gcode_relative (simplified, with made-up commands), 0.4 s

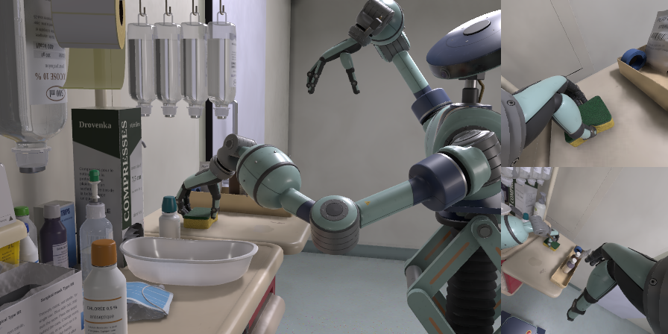R 384 -4 1321, 0 0 -100, 100 0 0, 96, tips 15 -12 123, 21 106 124, 4 106 125, -13 107 122. L 695 169 1011, 9 -20 -98, -99 3 -10, 51, tips 15 -12 124, 21 -78 125, 4 -78 125, -13 -75 122. Camera 253 1432 1346, 23 -96 -16, -97 -24 1

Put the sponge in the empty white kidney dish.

T2 G91 G1 X5.6 Y-0.5 Z0.0 A0.0 B0.0 C0.0 S36.1
